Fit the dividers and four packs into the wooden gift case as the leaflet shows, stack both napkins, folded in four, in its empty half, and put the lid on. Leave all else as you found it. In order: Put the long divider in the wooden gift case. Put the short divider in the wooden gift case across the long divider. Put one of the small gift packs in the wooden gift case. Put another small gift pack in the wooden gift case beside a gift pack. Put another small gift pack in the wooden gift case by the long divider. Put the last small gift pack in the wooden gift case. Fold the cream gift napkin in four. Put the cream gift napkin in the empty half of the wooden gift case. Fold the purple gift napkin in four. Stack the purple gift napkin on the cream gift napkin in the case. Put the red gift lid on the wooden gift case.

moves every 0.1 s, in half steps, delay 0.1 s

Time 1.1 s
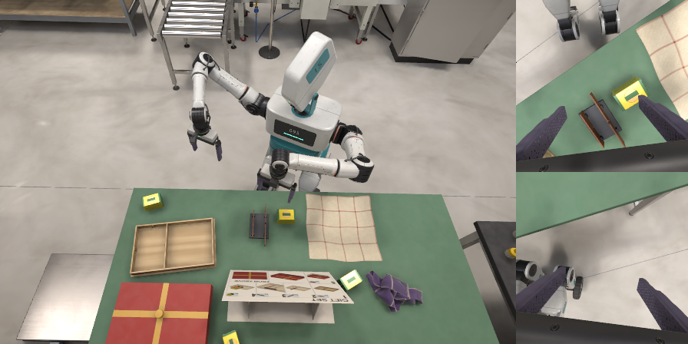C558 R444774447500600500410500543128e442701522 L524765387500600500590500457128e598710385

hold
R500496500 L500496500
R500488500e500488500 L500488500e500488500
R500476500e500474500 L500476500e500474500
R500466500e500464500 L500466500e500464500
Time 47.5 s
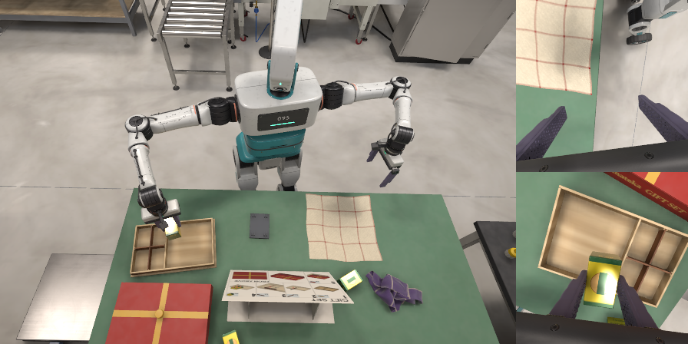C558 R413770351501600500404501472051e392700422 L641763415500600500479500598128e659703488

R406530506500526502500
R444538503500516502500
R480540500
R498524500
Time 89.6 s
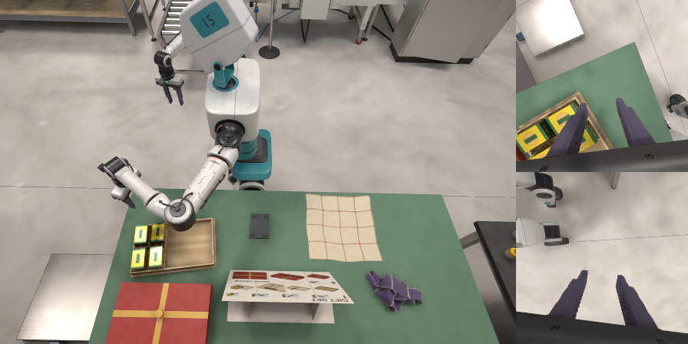C558 R395765523500600500403500523051e434694589 L375767380491600503533500594051e443701334

R493502448498506500500 L479500566498568498500
R493502448498506502500 L481500564498568498500
R495502448500506502500 L481500564498568498500
R493502450500508500500 L481500566498566498500
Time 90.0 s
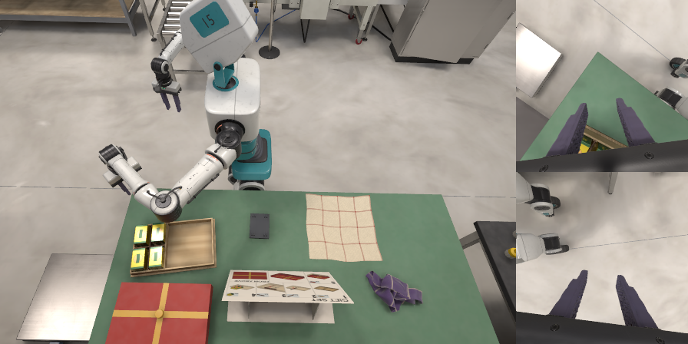C558 R394766512500600500404500528051e425693581 L370766395496600504576500565051e431701342

R493502452498508500500e469490463 L483500566496566498500
R495502454498506500500e471492463 L487498566496568500500
R495500460500504500500 L491498566496568500500
R495500466500504500500 L491498566496566500500
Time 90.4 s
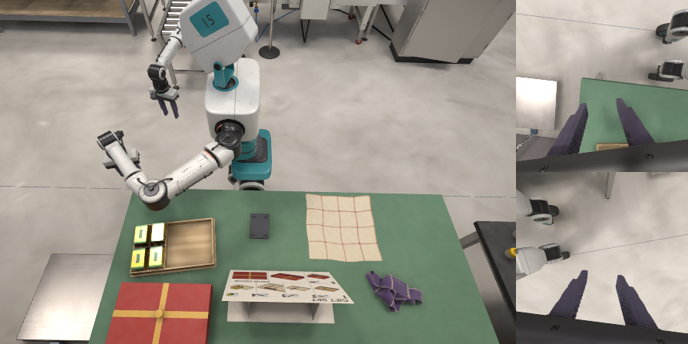C558 R392766501500600500406500533051e417692573 L367766410499600503598500518051e420701352

R497500472 L491500564498564500500
R498500476498504500500 L493500560498558500500
R498500482 L495500544498544500500
R498500490 L497498528498528502500
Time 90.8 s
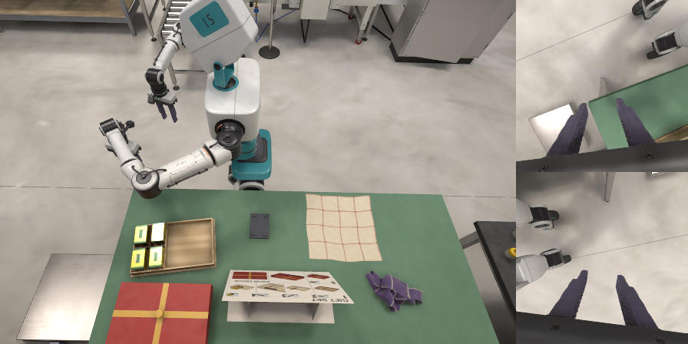C558 R392766495500600500407500536051e413692567 L365766423501600500596500472051e412701363

R498500494 L500500512500514502500
L500500504
Le498492502
hold
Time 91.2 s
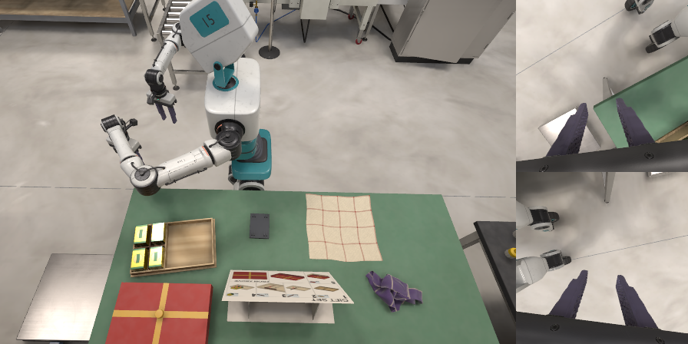C558 R391766494500600500407500536051e412692566 L365766426500600500593500463051e410701366

hold
B499500500
B494500502
B483500505
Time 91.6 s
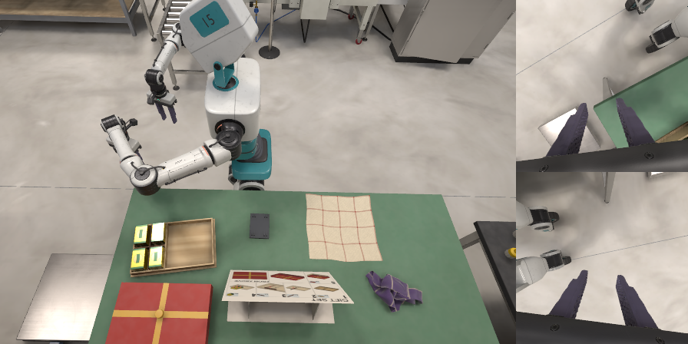C558 R392766494501600500407501536051e412692566 L365766426500600500593500464051e410700366

B471500509
L504496500500500500500 B460499512
B451499515
B444499517
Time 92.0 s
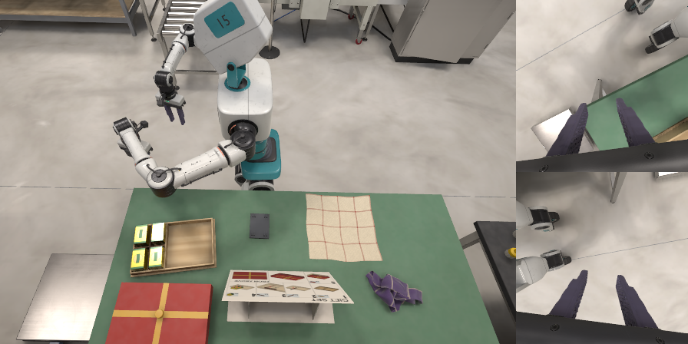C558 R405766491501600500406501533051e421692564 L380766422500600500594500467051e424700364

R502500500 B440499518
L502500498 B437499519
B437499519
B439499519
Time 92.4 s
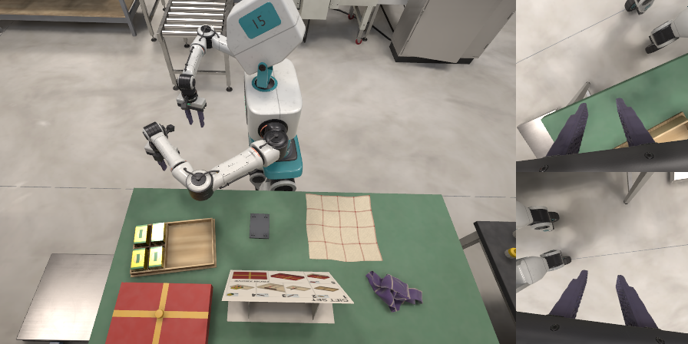C558 R431766487500600500404501528051e442692561 L410766416500600500596500472051e456700361

B443499518
B450499515
B458500512
B468500510
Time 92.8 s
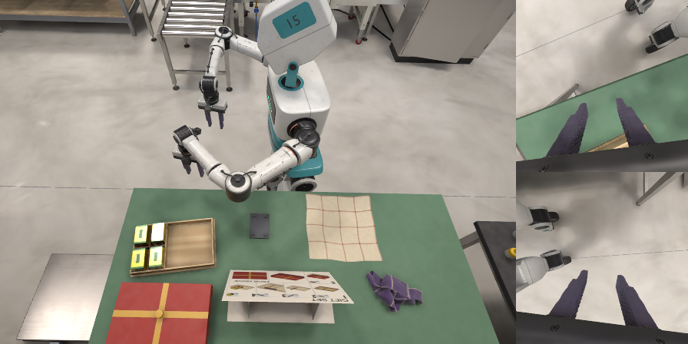C558 R454766485500600500403500523051e463692559 L437766413500600500597500477051e487700360

B479500507
B491500503
B499500503
B501500507
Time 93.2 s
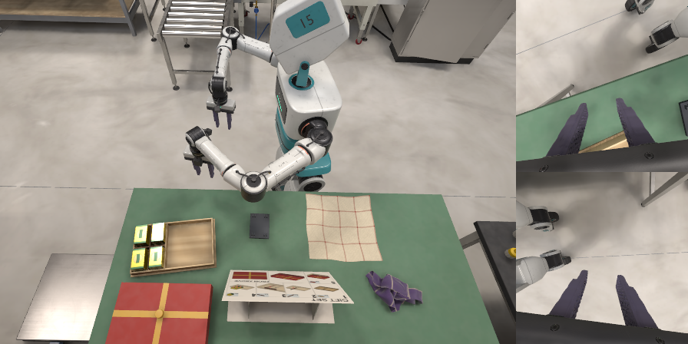C558 R462766484500600500402500521051e471692558 L446766412500600500598500479051e500700360

B500500513
B499500520
B499500526
B500500531
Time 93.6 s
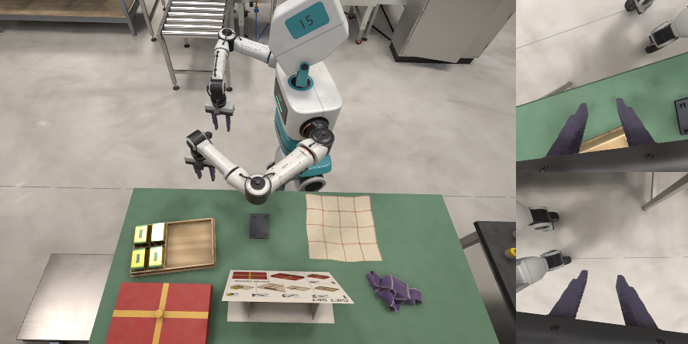C558 R461766479500600500401500516051e467692555 L448766406500600500599500483051e504700358

R500500498 L500500498 B500500537
B500500543
B500500548
B500500552
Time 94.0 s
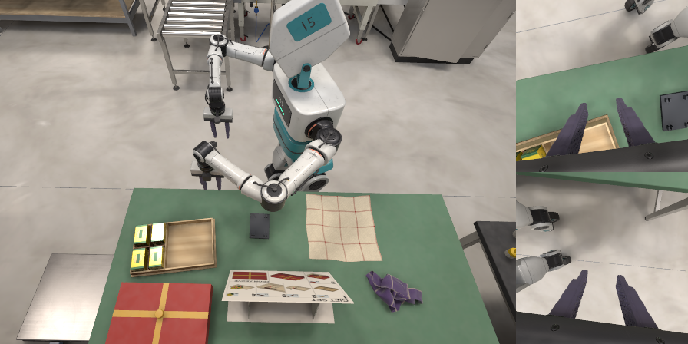C558 R460766466501600500400501504051e458692543 L457766393500600500600500495051e517700352

B500500557
B500500561
L502500500 B500500565
B500500569
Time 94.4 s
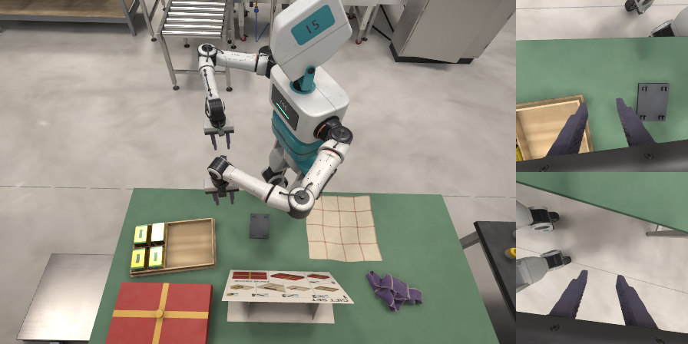C558 R463766448501600500401501486051e447692524 L473766375500600500599500514051e538700345

B500500572
R500500498 B500500575
B500500578
B500500580
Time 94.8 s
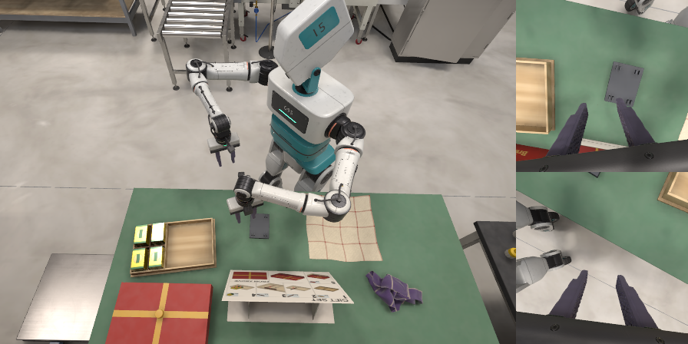C558 R470766426501600500407501464051e438692497 L496766357500600500593500536051e566700343

L502500498 B500500581
B500500582
L500500500 B500500583
B500500584
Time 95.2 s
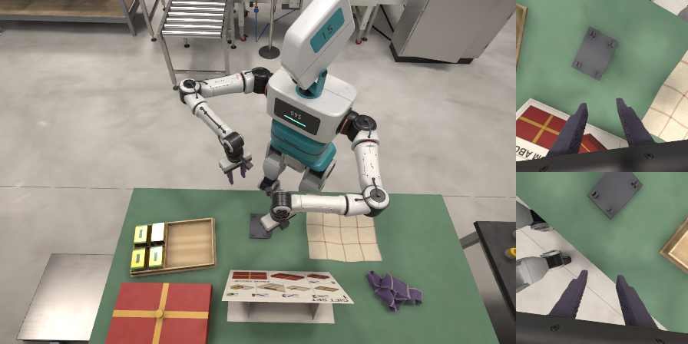C558 R484766404500600500419501442051e435692465 L527766344500600500582500558051e598700348

B500500583
B500500582
B500500582
B500500581
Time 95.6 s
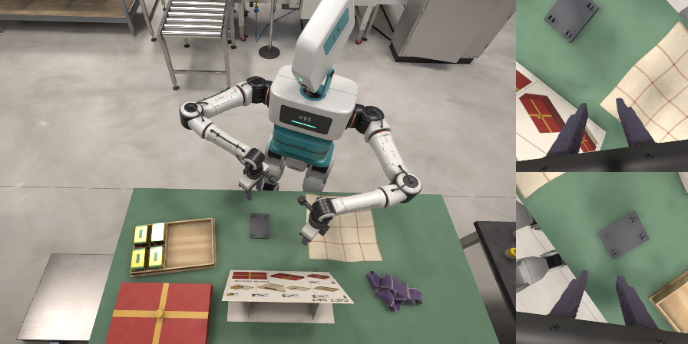C558 R504766386500600501436501423051e441692432 L561766339500600500564500577051e628700361

B500500578
B500500575
B500500573
B500500570
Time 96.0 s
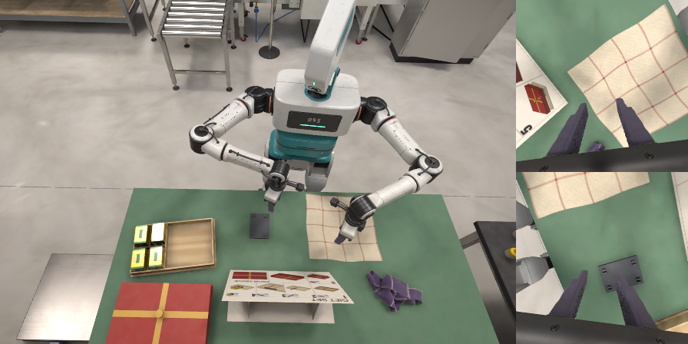C558 R526766374500600501456501410051e454692404 L592766342500600500544500590051e653700380

B500500566
B500500562
B500500558
L498500500 B500500554
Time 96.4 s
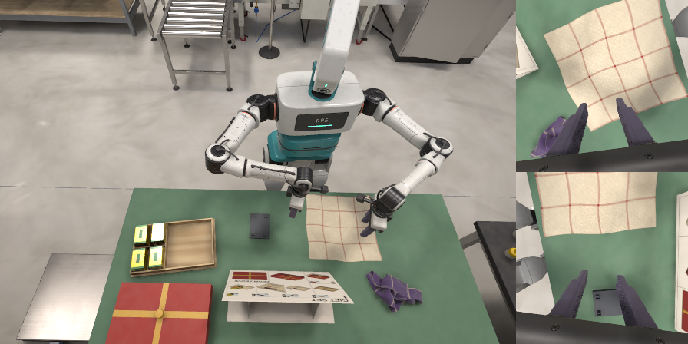C558 R546766369500600501475501403051e470692383 L617766351500600500525500597051e670700400

B500500549
R498500500 B500500544
B500500538
B500500532
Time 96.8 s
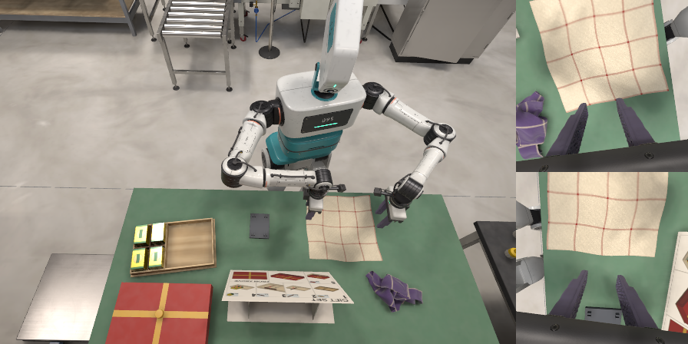C558 R561766367500600501490501401051e484692369 L634766360500600500510500599051e679700417

B500500527
B500500521
B500500515
R498500500 L498500498 B500500509
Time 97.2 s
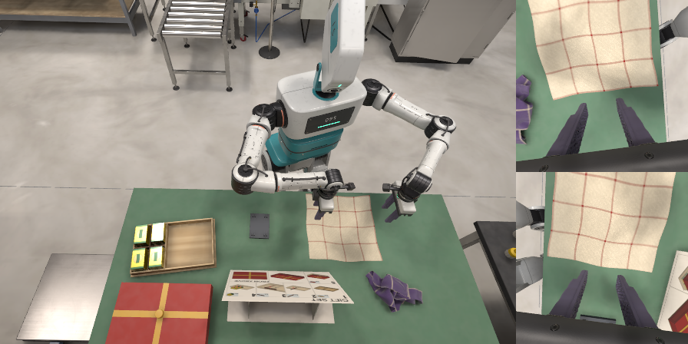C558 R568766367500600500498500400051e493692363 L642766365500600500503500600051e683700428

hold
hold
hold
hold
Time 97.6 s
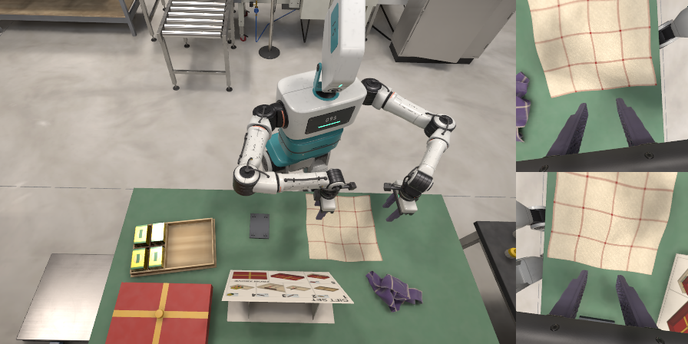C558 R569766367500600500499500400051e494692362 L643766366500600500502500600051e683700429

R498518500 L498518500
R494538502500502500500 L494538498500502500500
R492558502 L492558496
R492570502498502500500 L490570498500502500500
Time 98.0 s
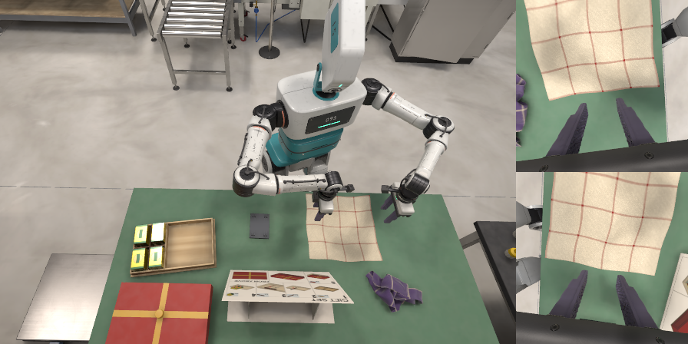C558 R568772368500600500498500400051e494694362 L642772366500600500503500600051e683702429

R494576502 L494576498
R498570500 L498570500
R500554500e508520498 L500554500
R500536500 L500538500e498518502
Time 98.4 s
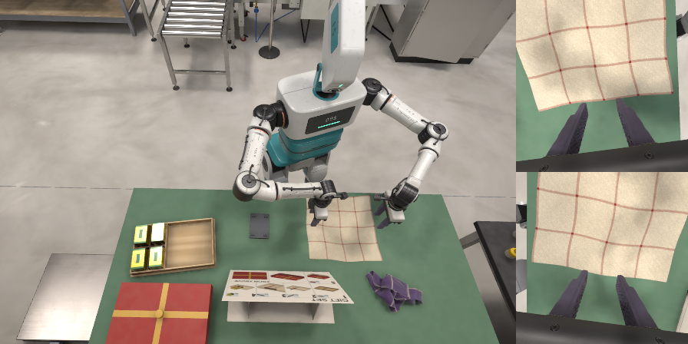C558 R567788368500600500497500400051e494702362 L641788366500600501503499600051e681710428

R502516500e500508500 L500518500e498502500
hold
R498502500
hold
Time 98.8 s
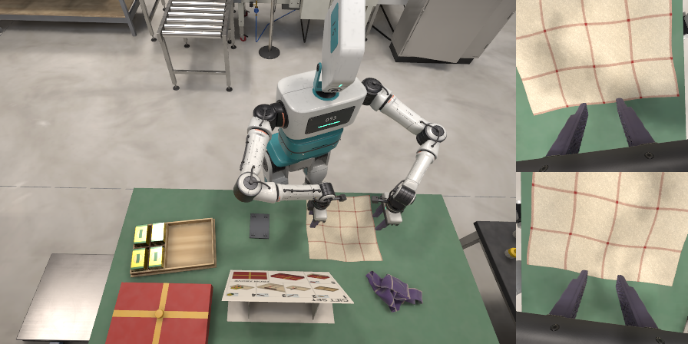C558 R567791368500600500497500400051e495704361 L641791366500600500503500600051e681712428

R500500500
hold
R500512500 L500512502
R498532502 L498532506500498500500
R498546502500498500500 L496546508
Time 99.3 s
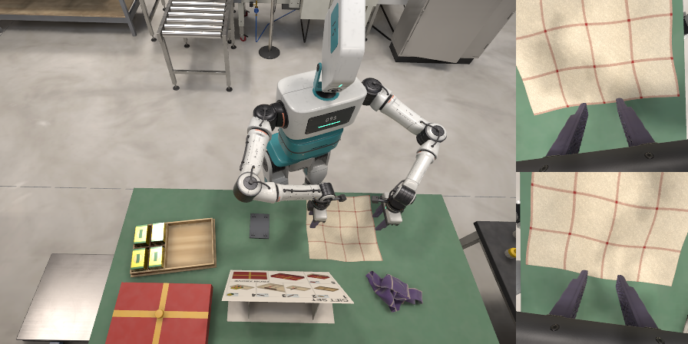C558 R567792368500600500497500400051e495705361 L641792366500600500503500600051e681712428

R498546502 L496546506
R498538502 L496538504
R500528502 L498528502498498500500
R502516500 L500518500
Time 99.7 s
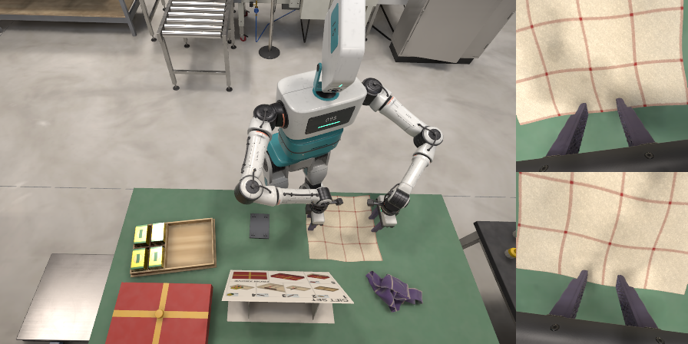C558 R567802368500600500498500400051e496710362 L640801367500600500502500600051e680717428

R500506500 L502508500500500500500
R500504500500500500497 L500504500500500500497
R500502500500500500496 L500504500500500500496
R500502500500500500509 L500504500500500500509
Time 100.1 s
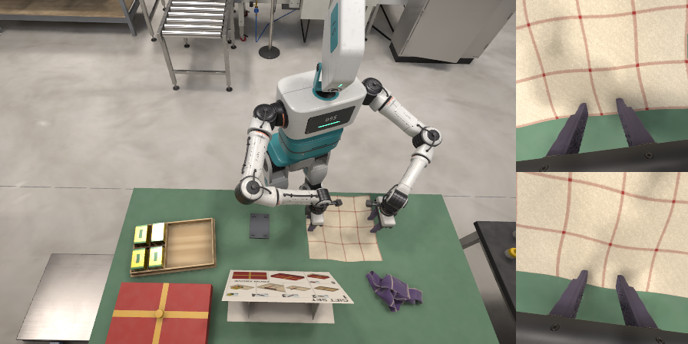C558 R567803368500600500498500400051e497711362 L640803367500600500501500600051e680718428

hold
hold
hold
hold
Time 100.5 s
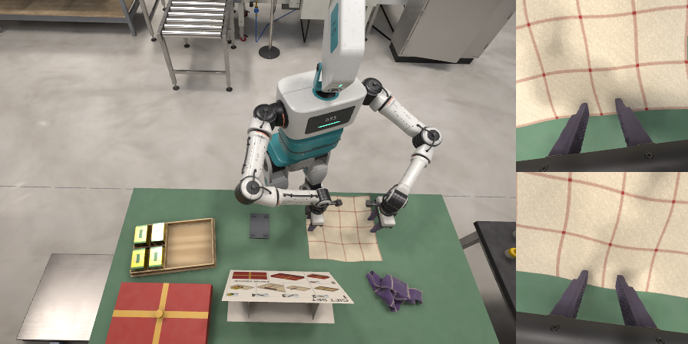C558 R567803368500600500498500400050e496711362 L640803367500600500501500600050e680718428

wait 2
R500504500
L502506502500502500500
R500506500
R500506500500502500500
R500506500500502500492 L502508502500502500492
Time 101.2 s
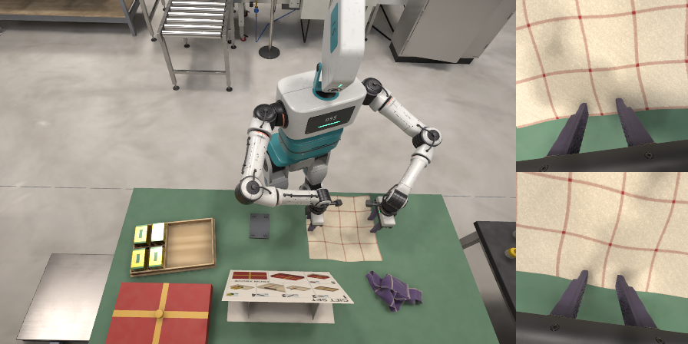C558 R567803368500600500498500400050e496711362 L640803367500600500502500600050e680718428

R500506500500502500500
R500506500500502500490 L502508502500502500490
hold
R498506500500502500490
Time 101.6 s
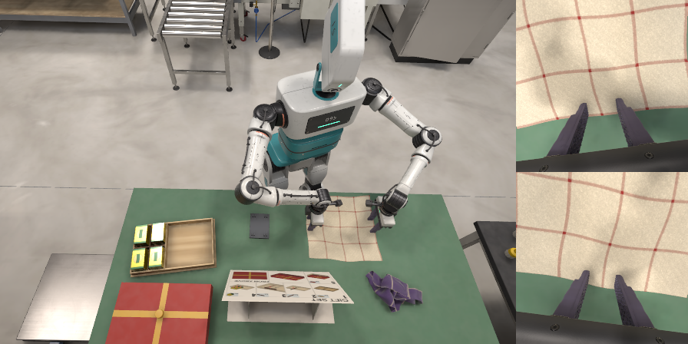C558 R567803368500600500497500400041e496711362 L640803367500600500503500600050e680718428

R498506500500502500490 L502506500500502500490
R498508498500502500490 L502508500500502500490
R498508498500502500490 L502508498500502500490
R498506500500502500490 L502506498500502500490
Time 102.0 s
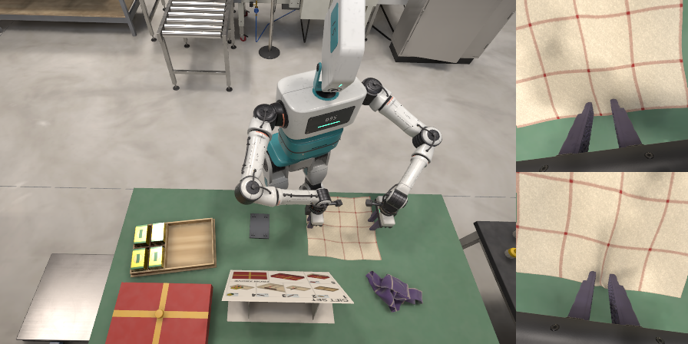C558 R567803369500600500496500400022e496711362 L640803367500600500504500600031e680718428

R498506500500502502490 L502506498500502500490
R498508500500502502494 L502508498500502500490
R498508500500502500494 L502508498500502500490
R498506498
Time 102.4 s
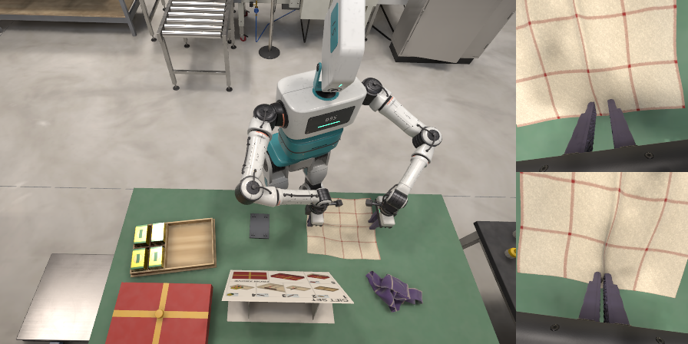C558 R567803369500600500495500400006e497711362 L640803367500600500505500600022e680718428

L502508500500502500493
L502508500500502500493
R498506500500502500490
L502508500
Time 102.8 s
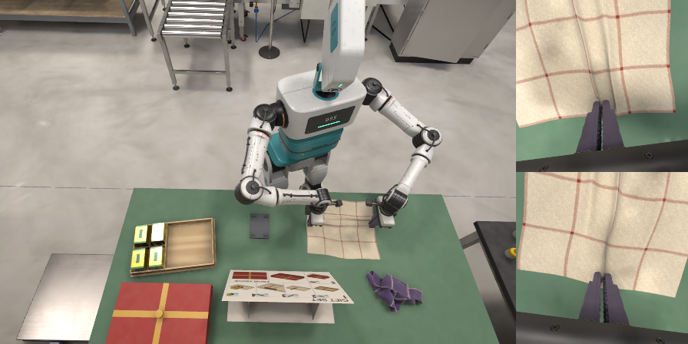C558 R567803368500600500494500400006e496711362 L640803367500600500507500600004e680718428

hold
hold
hold
hold
R496490506504500502500 L502486500
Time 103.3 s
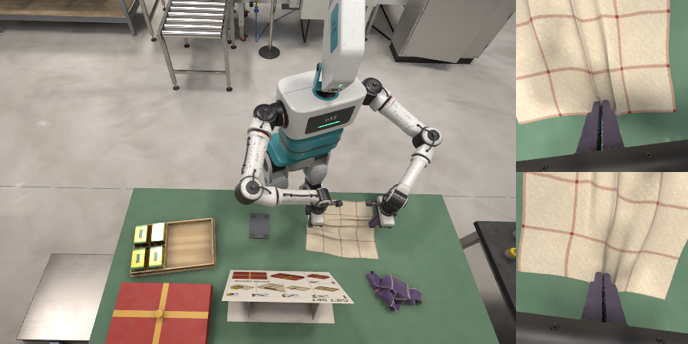C558 R568803368501600499494499400002e496711362 L640803367500600500507500600004e680718428

R496466506 L502460500
R498438500 L502428500500500500495
R498420498 L500408500
R500412498 L502402500
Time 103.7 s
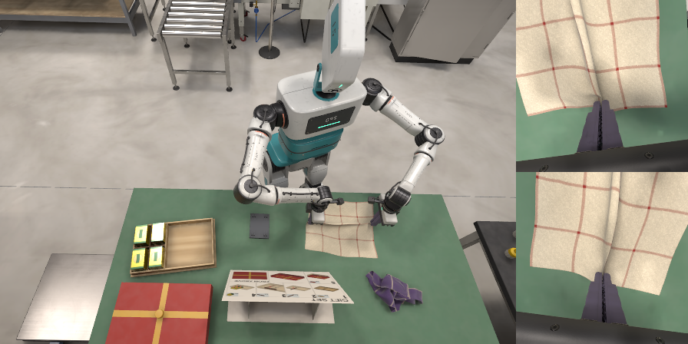C558 R567796368501600500494500400002e495708362 L640795367500600500507500600002e681714429

R500412500e494450500 L500404498e504474500
R498412502500504502500 L490406492498504500500e500458496
R494412504498508502500 L480410484496510502500e494446488
R486414508498518504500 L463418467492518506500
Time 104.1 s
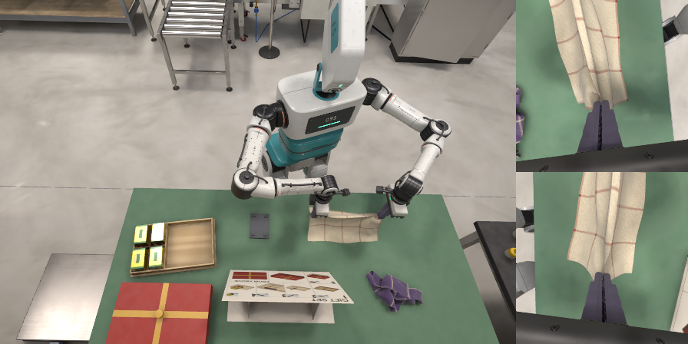C558 R567776368500600500492500400002e493697362 L639773366499600499508501600002e683705429

R478420514496528504500 L445434455488526510500
R472434519494538506500 L433452445482532512500
R465454525494546508500 L425470438480534512500
R463468527492550508500 L421480434478536512500
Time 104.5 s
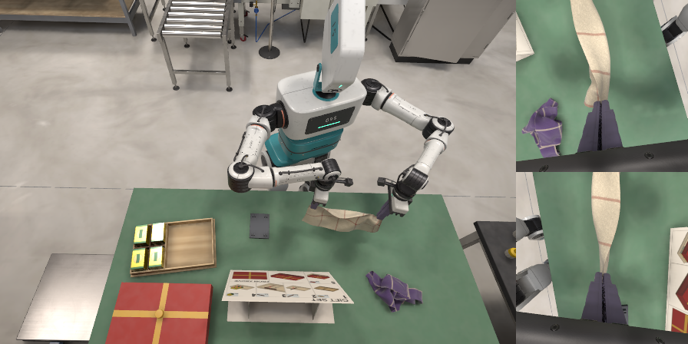C558 R563758371497600496472495404002e490689364 L628758357492599491526511596002e678699424

R461478527492550508500e494470508 L421486434478538514500
R461482529492550506500 L419486434478538514500
R461482527492548506500 L419486434478538514500
R461482527494548508500 L419486434478538514500
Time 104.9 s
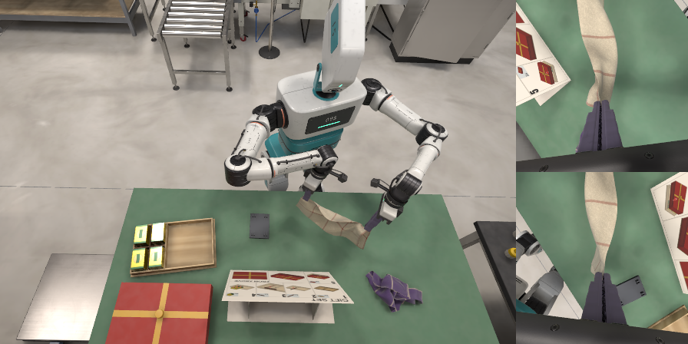C558 R554752377490599492439487422002e488682365 L611754343479596480550529582002e669700416

R465488529494548508500 L419486436478538514500
R481512528492538508500 L419486436478538516500
R497538526494524508500 L423490440478536514500
R514556520496512508500 L443512453484530506500
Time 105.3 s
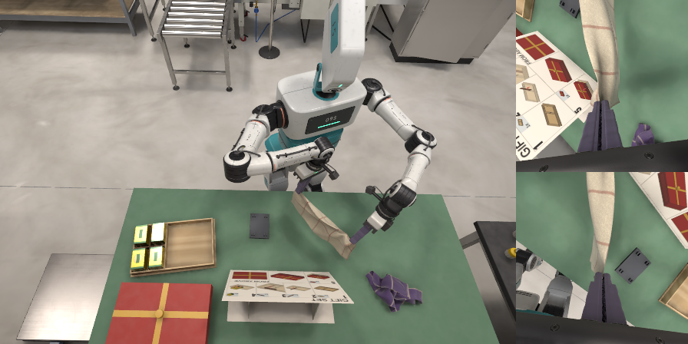C558 R547751384481598490418479447002e489679366 L592751329462589474567546559002e658703409

R524562518496504506500 L471540471492522500500
R532564521498500504500e572522485 L502560494500512492500
R538562523498500504500 L526570511504504488500
R543560527498500504500 L542572519504500488500
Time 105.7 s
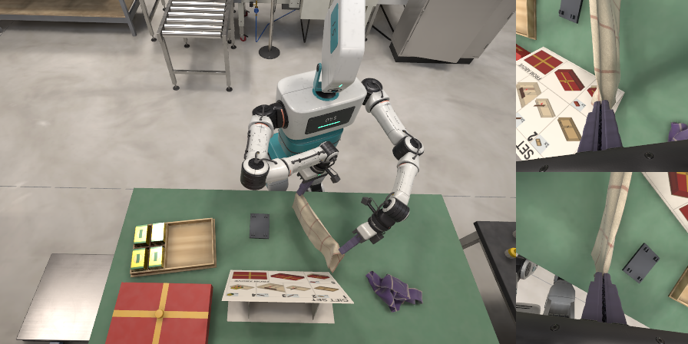C558 R552764388475596488416473453002e503683362 L585758323457587477576549543002e648707405

R547558529 L550572523504498488500
R549556531500498502500 L555568527504498490500
R549556533500498504500 L559564531504500492500
R551556533500500504500 L561564531504500494500
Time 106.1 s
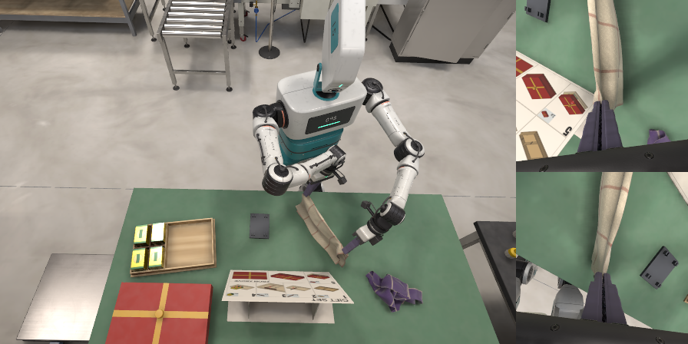C558 R562777393472595486417469453002e522691361 L594774328464591480579541545002e653713408

R551556531500500502500 L561564531502498494500
R549552531500500500500 L559560531502498494500
R549548531500500500500 L559556531502500494500
R547542531 L557550529502500494500
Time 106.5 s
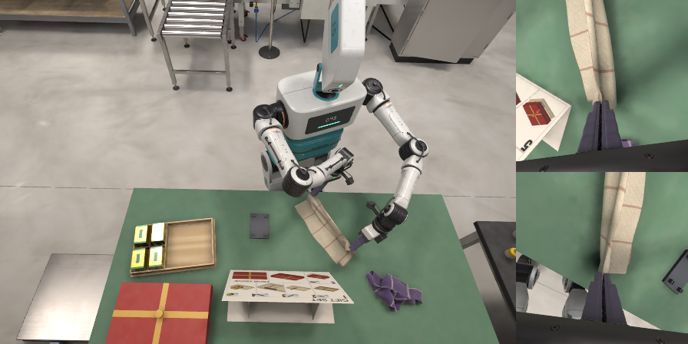C558 R573789400470594485418466454002e539700365 L607787335468593482581537546002e662719414

R545538529500498500500 L555544529
R543534527 L553538527
R543528527502500500500e543522529 L551532525
R537522525e537516527 L546526523
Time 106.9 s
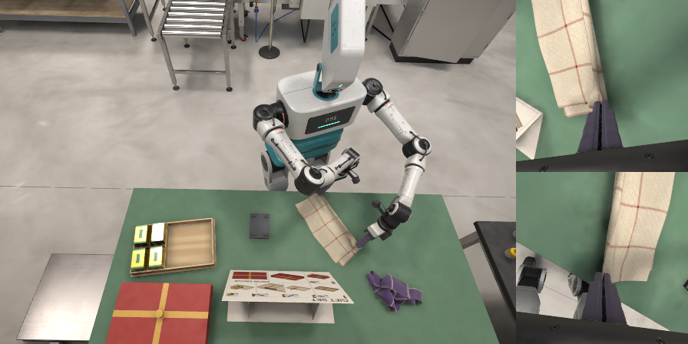C558 R583798406469594484418465454002e551707371 L619797342470594483582535546002e670723421

R530518521 L538520519500498498500
R516512512 L522512508
hold
hold
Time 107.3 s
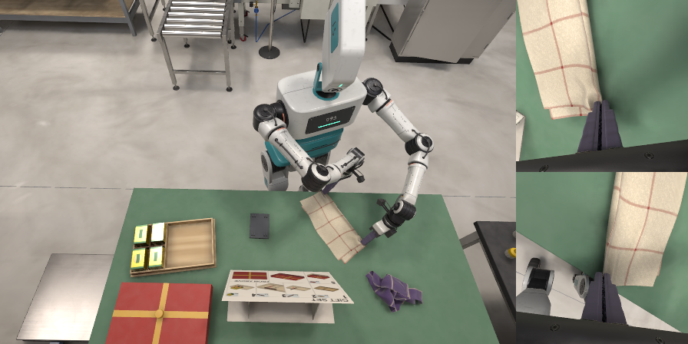C558 R590801409469594484418465454002e557710376 L626802346470594483582534546002e674725425

hold
hold
R500500504502500502516 L504498500500500500516
R504498506502500502520 L508496502500500500520
R512500510 L514496504
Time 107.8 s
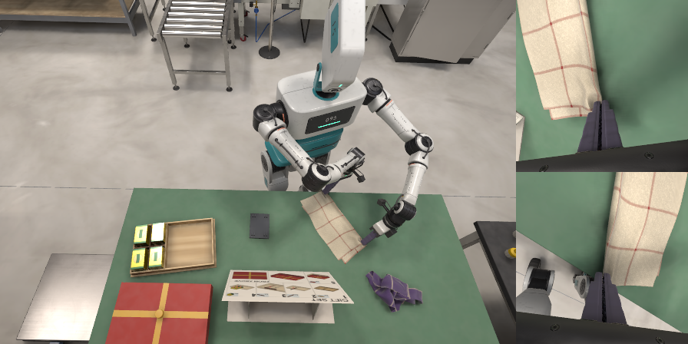C558 R590801410469594484418465454002e557710376 L626802346470594484582534546002e674725425

R520496514502500500500 L522494508
R528484515 L528488517
R530470515502500496500 L532478519500498498500
R518452502502496494500 L522458512504498496500
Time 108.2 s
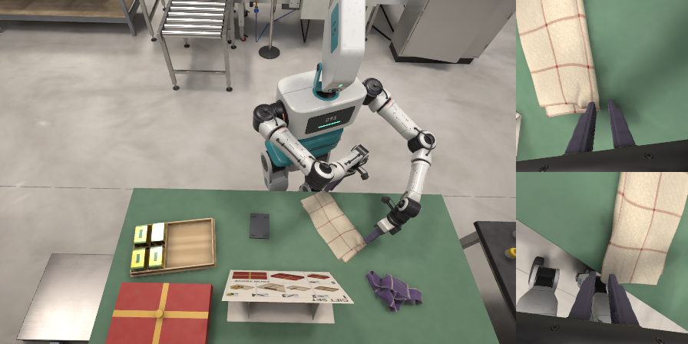C558 R595799413469594485418466454022e560710378 L631800348470594483582534546022e678724428

R502442484504490490500 L510444506508494494500
R485452448506476480500 L510446504518480494500
R476466417507460472500 L518458504528464493500
R470474405507452468500e357460431 L522466506534456493500
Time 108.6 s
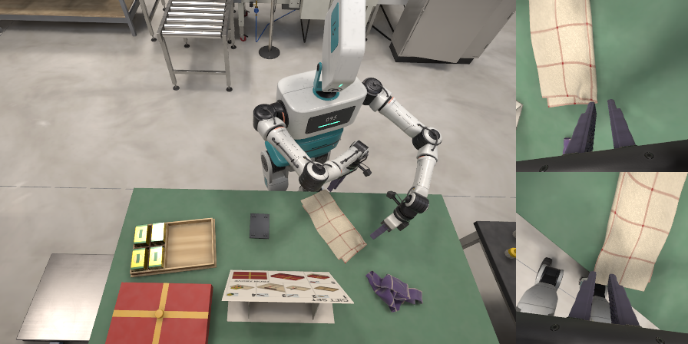C558 R594788406483597485422478442022e553703372 L635789350476596489577526558022e679718428

R470476405509450468503e343466447 L520472508534454493504
R474480403507448470500 L516478508530450497500
R480484400505448472512 L510484508526448501513
R490494396502446478500 L500492506518446506500
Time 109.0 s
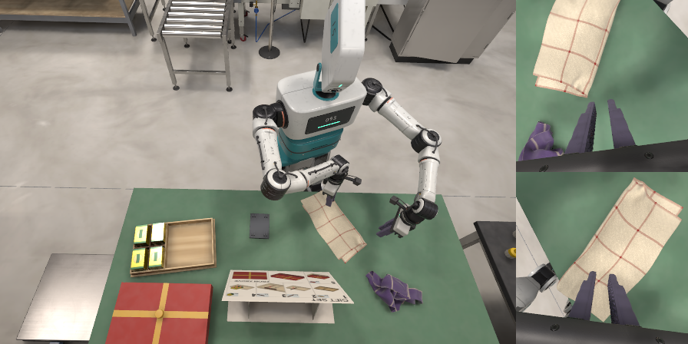C558 R588783384513599490448498415023e519697360 L639783352480598505550506586022e674713421

R500504394498446484511 L488504504510444510514
R506510394496444486500 L484510504506444512500
R510512396496444486505 L480512500504444514504
R514516398498442488500e500526500 L474516493502442510500
